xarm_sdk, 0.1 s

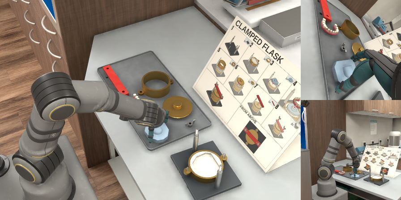R 440 53 23, -1 0 -100, 80 60 -1, 81, tips 13 -9 103, 18 88 104, 4 89 105. Base. Camera 27 -698 1038, 32 62 -72, 89 -46 0
arm.set_servo_cartesian([439.6, 53.1, 23.5, -179.6, 0.0, 126.9])
arm.set_gripper_position(850)
arm.move_thumb(12.6, -9.4, 103.2)
arm.move_index(17.9, 88.1, 104.4)
arm.move_middle(3.7, 89.1, 105.2)
base.move(0.0, 0.0, 0.0)

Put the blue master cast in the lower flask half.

arm.set_servo_cartesian([439.8, 52.5, 21.9, -179.7, 0.0, 126.9])
arm.move_thumb(12.6, -9.5, 103.2)
arm.move_index(18.0, 87.8, 104.4)
arm.move_middle(3.7, 88.9, 105.2)
